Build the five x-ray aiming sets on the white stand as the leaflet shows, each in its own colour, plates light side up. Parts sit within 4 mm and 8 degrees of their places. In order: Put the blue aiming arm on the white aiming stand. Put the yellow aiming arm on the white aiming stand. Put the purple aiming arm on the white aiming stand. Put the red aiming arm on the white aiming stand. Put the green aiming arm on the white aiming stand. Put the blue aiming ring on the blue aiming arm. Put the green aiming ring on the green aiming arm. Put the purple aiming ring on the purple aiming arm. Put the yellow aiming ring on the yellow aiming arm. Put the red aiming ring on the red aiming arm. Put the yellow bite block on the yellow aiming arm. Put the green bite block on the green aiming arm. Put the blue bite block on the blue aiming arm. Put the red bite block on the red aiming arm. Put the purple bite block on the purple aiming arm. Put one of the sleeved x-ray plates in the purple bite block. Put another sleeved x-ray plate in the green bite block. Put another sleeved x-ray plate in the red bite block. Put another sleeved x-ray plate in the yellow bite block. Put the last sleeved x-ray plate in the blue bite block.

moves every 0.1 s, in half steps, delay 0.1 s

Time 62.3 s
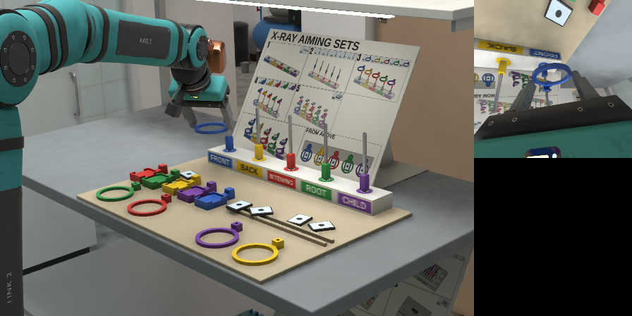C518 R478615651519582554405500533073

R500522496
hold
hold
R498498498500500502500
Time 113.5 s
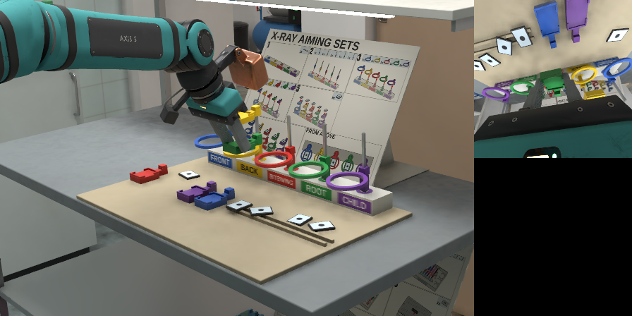C518 R499606600536587533434500575038

R621446456
R611452458
R591458465
R572466473
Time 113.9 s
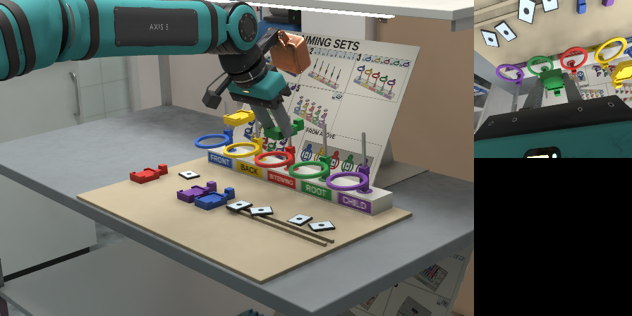C518 R514600595537587533434500575038

R544480483
R522488492
R506494496
hold
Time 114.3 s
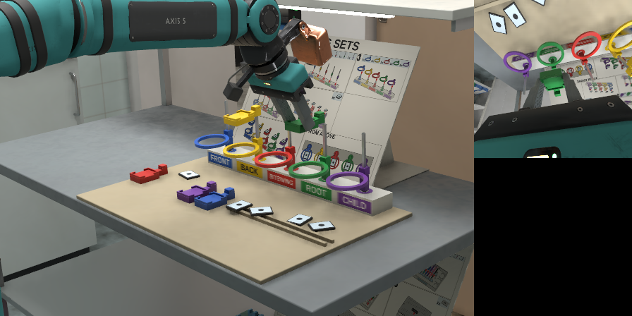C518 R520598593537587532434500575038

hold
R506498504
R512500510502500498500
R514500512
R510502510
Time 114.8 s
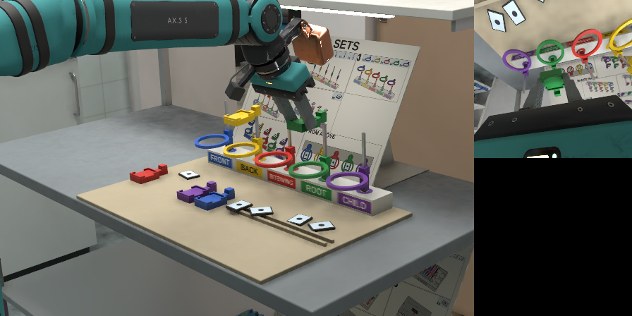C518 R522598594538587533434500575038

R504502504
R500506500
R500512498500500502500
R500516498
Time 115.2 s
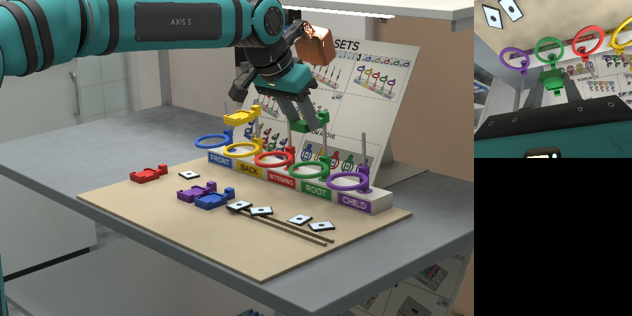C518 R522599595538587533434500575038

R500520498
R500522498
R498516498
hold
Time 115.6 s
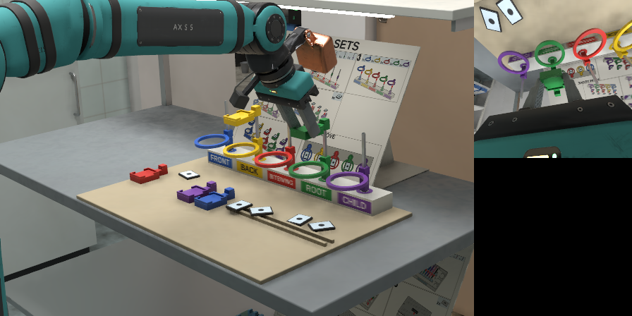C518 R523603595537587533434500575038

hold
hold
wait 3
R500498498498500500510
hold
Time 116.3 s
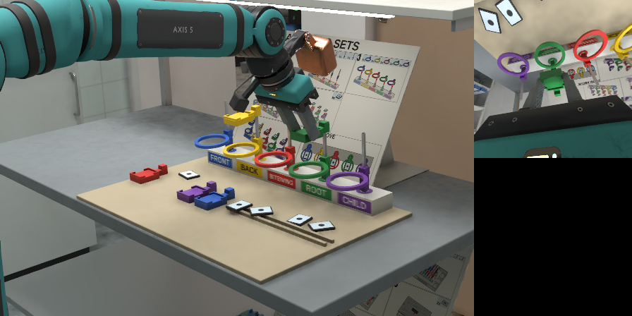C518 R522603595537587533434500575042

hold
hold
hold
hold
R478486480
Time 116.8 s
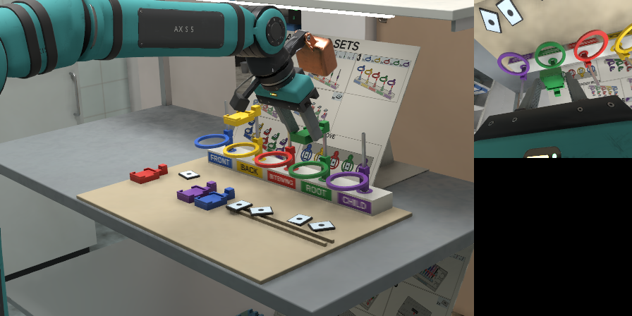C518 R523603595537587532434500575048

R457478461
R431472439498500500500
R415478431
R405502446498500502500
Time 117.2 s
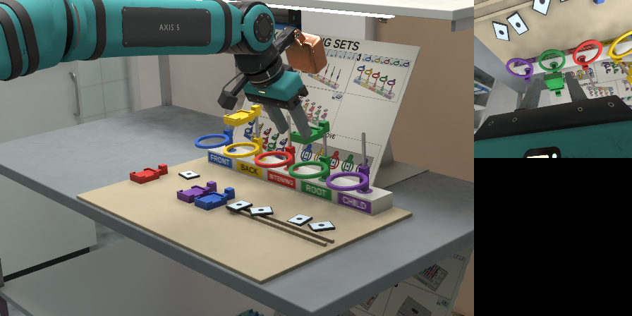C518 R512600587537587532434501575048

R401524466498500502500
R398550492
R396566512498500502497
R396580526
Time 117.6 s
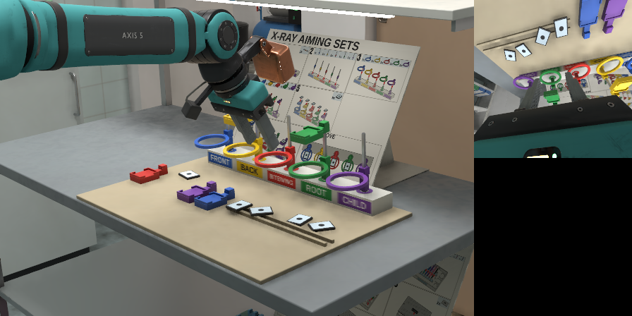C518 R497608585537588531434501575045

R401584536500500504500
R407584540
R417580541
R431568535
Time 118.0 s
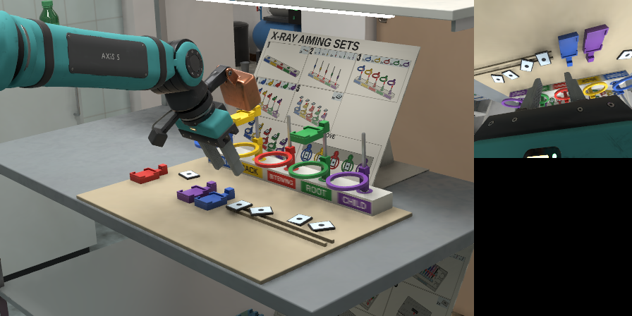C518 R483621592536588530435501576045

R446554529
R464532517
hold
R492504502
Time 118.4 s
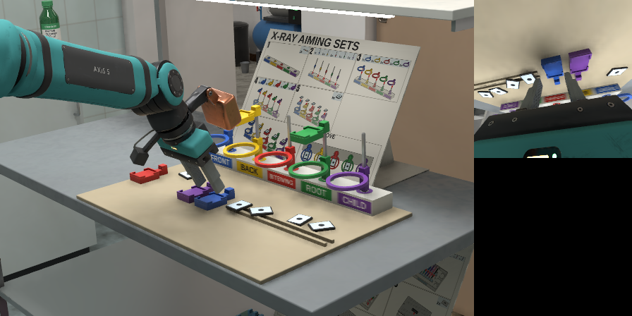C518 R477627595536588530434500575045

hold
hold
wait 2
R500512498
R500528498
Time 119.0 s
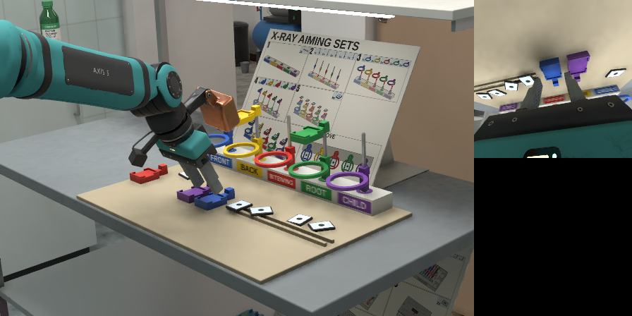C518 R477627595535588531434500575045

R500538498
R498538498
R498526498
hold
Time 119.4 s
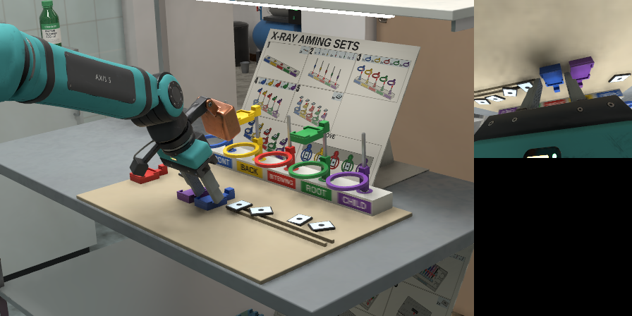C518 R477633595535588531434500575045

hold
R500498498500500500485
hold
hold
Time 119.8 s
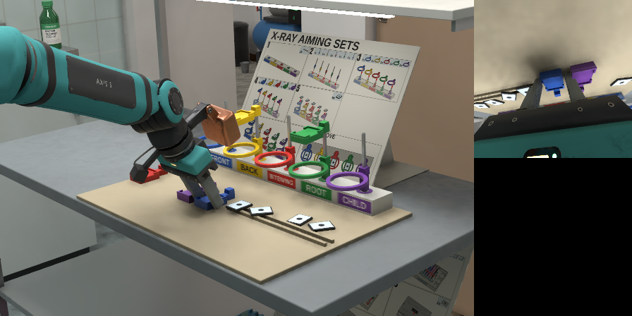C518 R477634595535588531434500575038

R498498498
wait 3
R500484498
R502466500
R514438510
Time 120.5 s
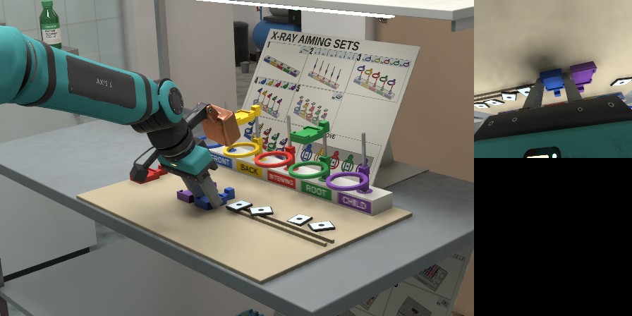C518 R477633595535589530434500575038

R524418528
R519416564
R504424600
R484438626500498500500
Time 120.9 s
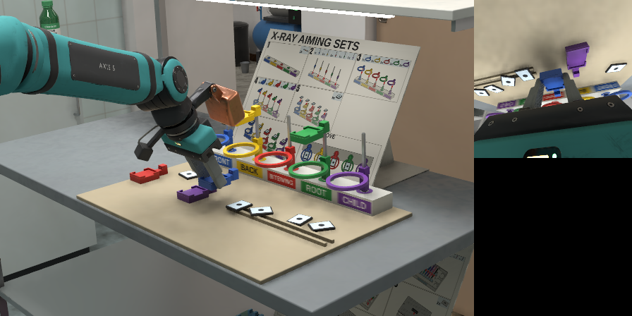C518 R480622601535589531434500575038

R470446638
R466446639502498500500
R468438637504498498500
R474426632504500496500
